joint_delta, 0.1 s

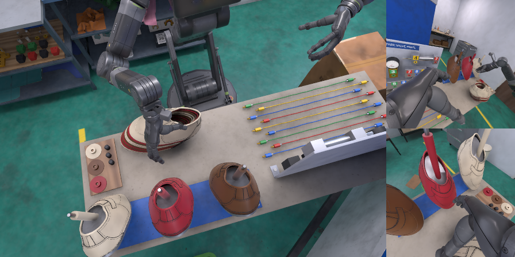R joints 41 41 -19 100 39 -97 93, 543 -309 242, 24 53 -81, 48 -79 -37, 96, tips 15 -22 117, 21 116 118, 4 117 119, -12 117 115, -28 114 95. L joints 32 81 -26 116 130 -45 17, 392 217 378, -19 -83 -53, -96 26 -7, 96, tips 16 12 123, 21 -102 125, 3 -106 126, -13 -107 122, -27 -102 104. Torso joints 340. Base. Camera 808 -312 993, -37 10 -92, 33 94 -2

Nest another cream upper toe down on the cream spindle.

R393562547614599580354500t500500500m500501500l500500500 Lt500499500i500497499m500500500r500501500l499497498 B500500500
